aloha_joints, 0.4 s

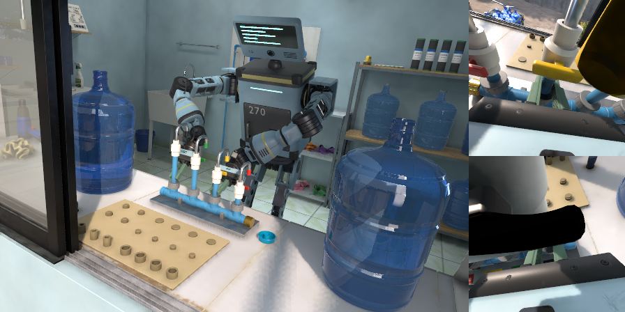R joints 106 21 -122 85 35 -50 100, 648 -129 115, 71 -1 -70, -1 -100 0, 20. L joints 98 12 -123 81 6 -65 120, 649 70 111, 92 3 -40, 3 -100 0, 20. Torso joints 471. Base. Camera 1645 670 608, -84 -45 -29, -50 86 10
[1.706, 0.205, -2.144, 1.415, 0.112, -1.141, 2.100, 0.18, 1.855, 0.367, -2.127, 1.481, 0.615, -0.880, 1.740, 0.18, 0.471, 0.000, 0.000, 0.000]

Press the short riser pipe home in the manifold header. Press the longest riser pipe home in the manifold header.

[1.717, 0.222, -2.139, 1.434, 0.111, -1.120, 2.094, 0.00, 1.863, 0.366, -2.127, 1.487, 0.625, -0.890, 1.730, 0.00, 0.471, 0.000, 0.000, 0.000]
